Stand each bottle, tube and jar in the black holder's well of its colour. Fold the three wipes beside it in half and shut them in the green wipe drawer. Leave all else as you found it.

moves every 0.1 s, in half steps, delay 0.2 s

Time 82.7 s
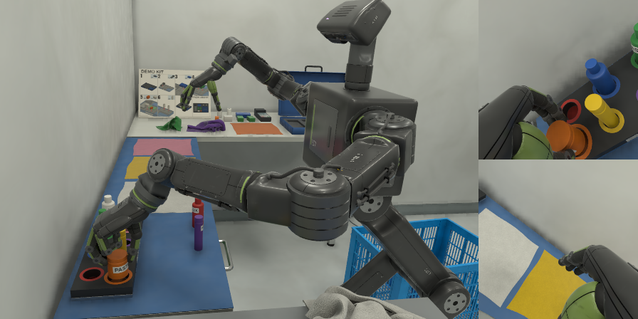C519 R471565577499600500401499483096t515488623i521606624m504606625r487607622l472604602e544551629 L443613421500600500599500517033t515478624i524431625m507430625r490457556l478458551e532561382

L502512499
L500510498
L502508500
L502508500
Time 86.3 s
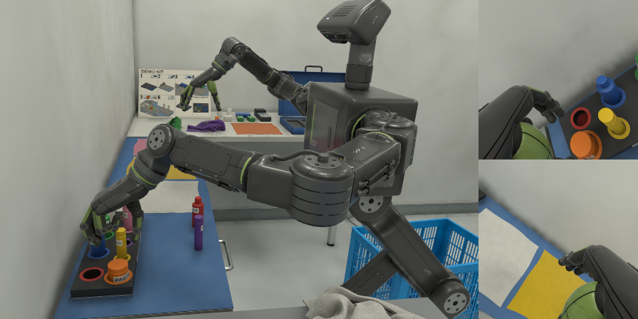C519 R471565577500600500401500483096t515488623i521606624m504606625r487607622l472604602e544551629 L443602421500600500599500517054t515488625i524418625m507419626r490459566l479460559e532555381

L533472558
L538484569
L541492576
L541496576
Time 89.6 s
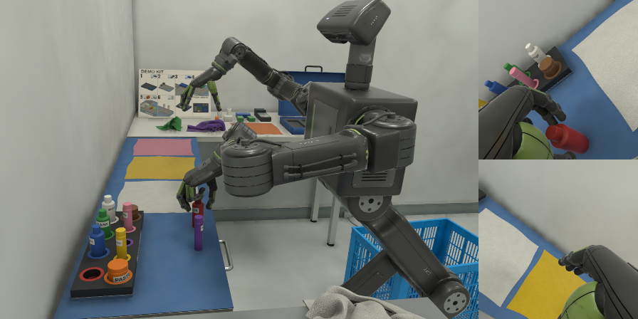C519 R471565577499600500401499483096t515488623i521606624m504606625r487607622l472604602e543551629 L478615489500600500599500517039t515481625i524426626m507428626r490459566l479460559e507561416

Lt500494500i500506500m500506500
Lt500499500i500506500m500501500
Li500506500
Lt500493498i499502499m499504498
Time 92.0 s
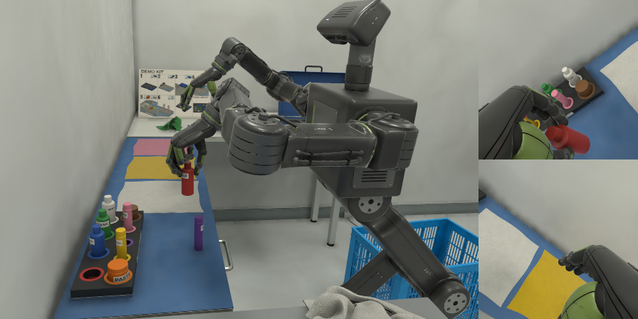C519 R471565577499600500401499483096t515488623i521606624m504606625r487607622l472604602e543552629 L470586478500600500599500517025t515475624i524435625m506436626r490457556l478458551e510546408

L447498423
L447498425
L449498425
L449496423
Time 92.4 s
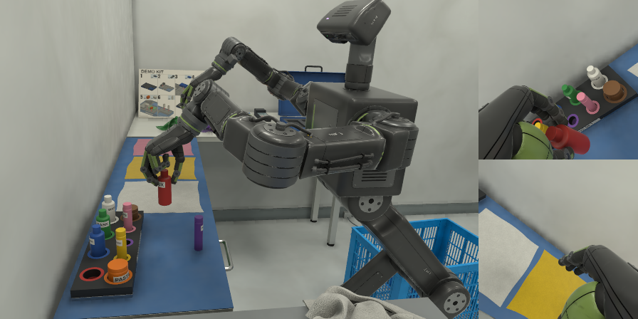C519 R471565577499600500401499483096t515488623i521606624m504606625r487607622l472604602e543551629 L458587462501600500599500517025t515475624i524435625m506436626r490457556l478458551e516548398

L449496423
L449498423
L449498425
L449498423
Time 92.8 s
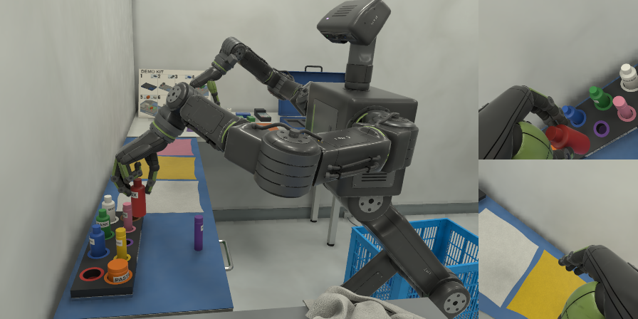C519 R471565577499600500401499483096t515488623i521606624m504606625r487607622l472604602e544551629 L446587446501600500599499517025t515475624i524435625m506436626r490457556l478458551e521549392

L451498426
L452502428
L461518441
L472538456
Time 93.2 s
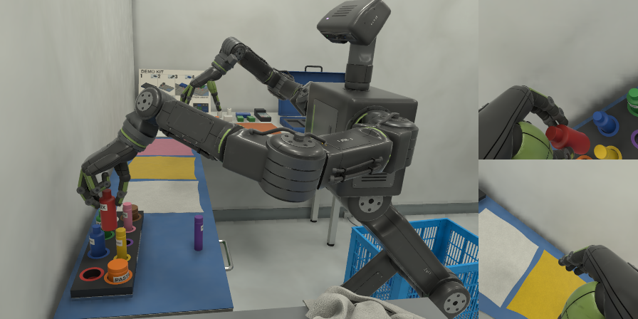C519 R471565577499600500401499483096t515488623i521606624m504606625r487607622l472604602e544551629 L435587429500600500599500517025t515475624i524435625m506436626r490457556l478458551e522549390

L486550476
L498554493
L502550499
L502544499
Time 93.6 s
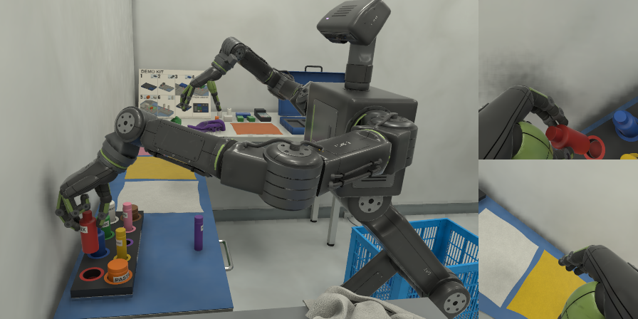C519 R471565577499600500401499483096t515488623i521606624m504606625r487607622l472604602e544551629 L429596422500600500599500517025t515475624i524435625m506436626r490457556l478458551e522553390

L502534499
L502524499
L502512499
hold
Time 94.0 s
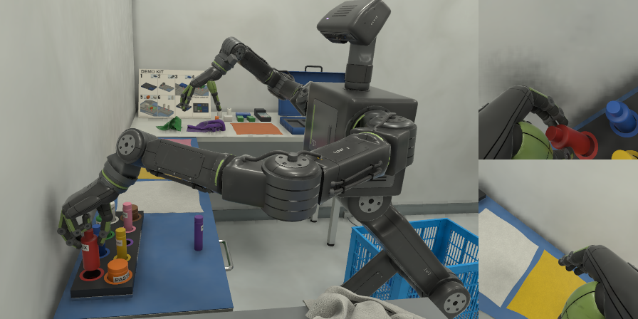C519 R471565577499600500401499483096t515488623i521606624m504606625r487607622l472604602e544551629 L429605422500600500599500517025t515475624i524435625m506436626r490457556l478458551e523557390

L502498500
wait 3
L503500497
L501504496
L501508496
L502512499
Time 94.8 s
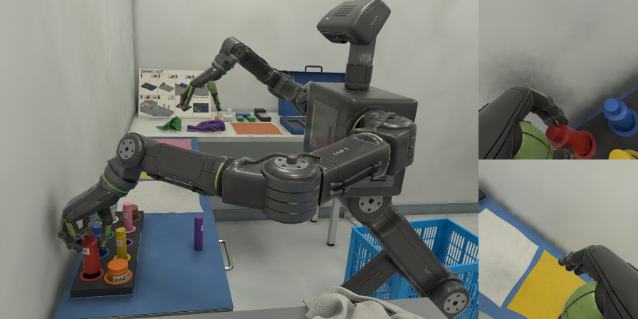C519 R471565577499600500401499483096t515488623i521606624m504606625r487607622l472604602e544551629 L429606422500600500599500517025t515475624i524435625m506436626r490457556l478458551e523558390

L502514499
L502514499
L502512499
L502512499
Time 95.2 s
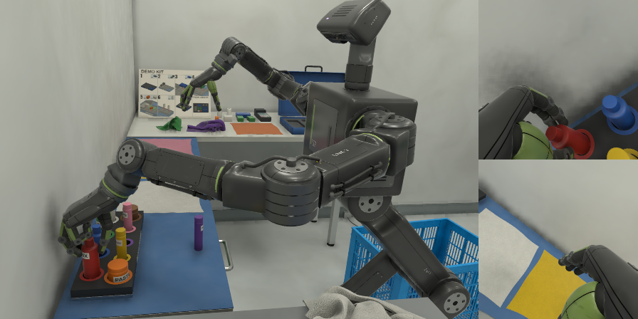C519 R471565577499600500401499483096t515488623i521606624m504606625r487607622l472604602e544551629 L429609421500600500599500517025t515475624i524435625m506436626r490457556l478458551e523560390

L502510499
L502508499
hold
hold
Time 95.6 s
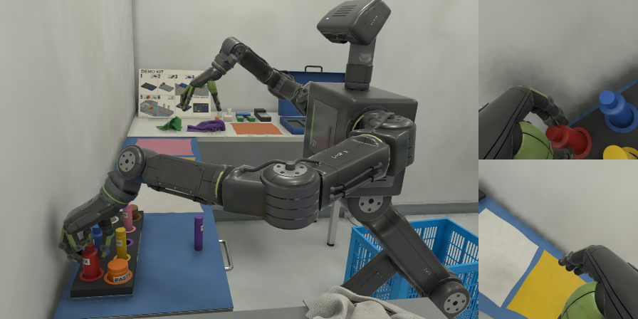C519 R471565577499600500401499483096t515488623i521606624m504606625r487607622l472604602e544551629 L429612421500600500599500517025t515475624i524435625m506436626r490457556l478458551e523561390

hold
Lt500493499i499503499m500504499
Lt501500500i500501500m500501500
Lt500502500i500498500m500498500
Lt500504500i500495500m500496500
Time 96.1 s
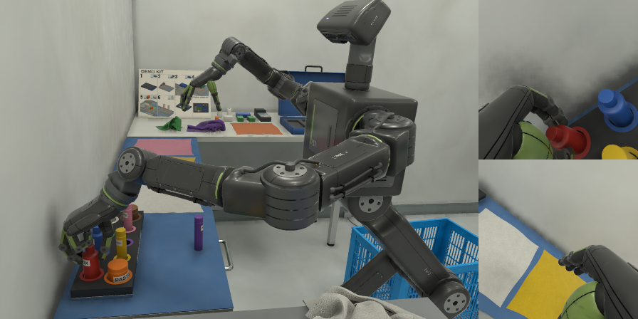C519 R471565577499600500401499483096t515488623i521606624m504606625r487607622l472604602e544551629 L429613421500600500599500517026t515476625i524435625m507435626r490457556l478458551e523561390

Lt500506500i500491500m500490500r500501502l500501501
Lt500504500r500502504l500501504
Lt500501500i500496500m500495500r500501503l500501503
Lt500498500r500501506l501501505
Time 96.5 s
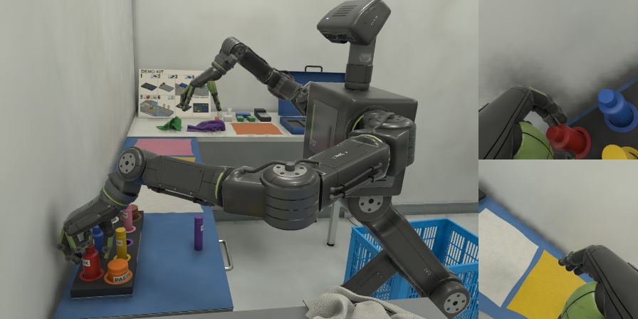C519 R471565577499600500401499483096t515488623i521606624m504606625r487607622l472604602e544551629 L429613421500600500599500517038t515481625i524428625m507428626r490458557l478459552e523561390

Lm500501500
Lr500501505l501501504
Lr500500502l500500502
Lr500500502
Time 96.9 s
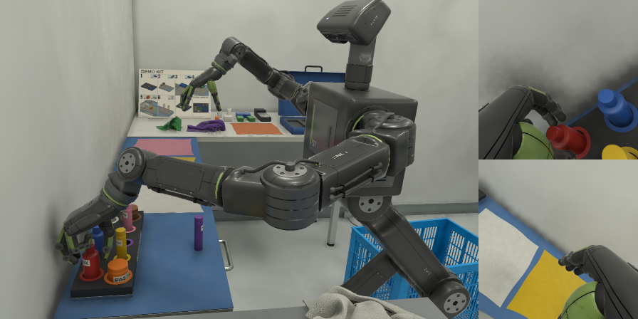C519 R471565577499600500401499483096t515488623i521606624m504606625r487607622l472604602e544551629 L429613421500600500599500517039t515480625i524426625m507426626r490459564l479460557e523561390

L502494499l500500501
L502484499
L502472499
L502462499
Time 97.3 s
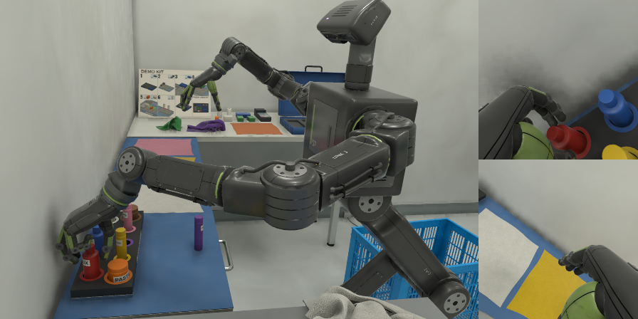C519 R471565577499600500401499483096t515488623i521606624m504606625r487607622l472604602e544551629 L429612421500600500599500517039t515480625i524426625m507426626r490460566l479461559e523561390

L502454500
L502448499
L502456499
L502478499
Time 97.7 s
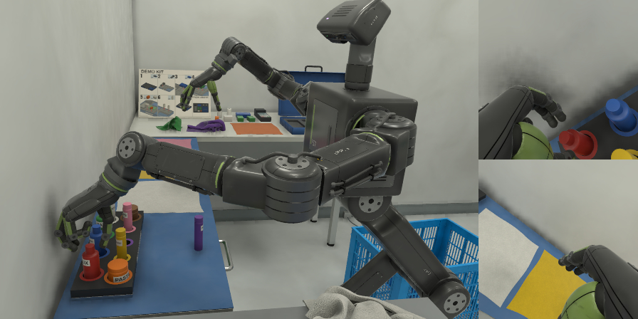C519 R471565577499600500401499483096t515488623i521606624m504606625r487607622l472604602e544551629 L429604421500600500599500517039t515480625i524426625m507426626r490460566l479461560e523558390

hold
hold
hold
L502498499
L513492507t500503500i500498500m500497500
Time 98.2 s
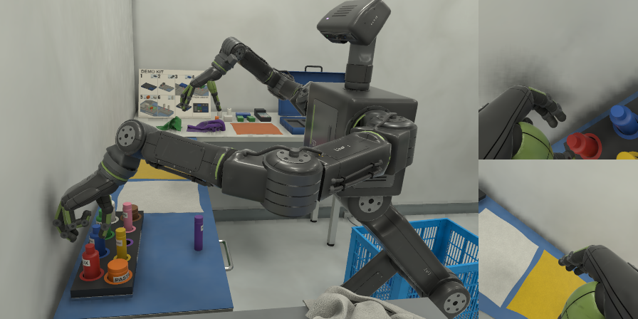C519 R471565577499600500401499483096t515488623i521606624m504606625r487607622l472604602e544551629 L429600421500600500599500517039t515480625i524426625m507426626r490460566l479461560e523556390

L533480523
L553476536
L565484545m500500499
L572492549
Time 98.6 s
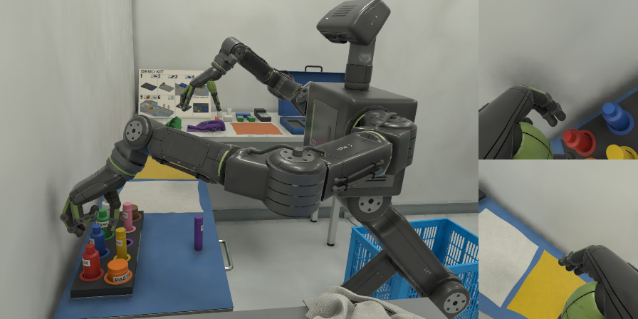C519 R471565577500600500401500483096t515488623i521606624m504606625r487607622l472604602e544551629 L434598425500600500599500517043t515482625i524425625m507424626r490460566l479461560e524555389

L574498552
L574498552
L573498554
L573498554
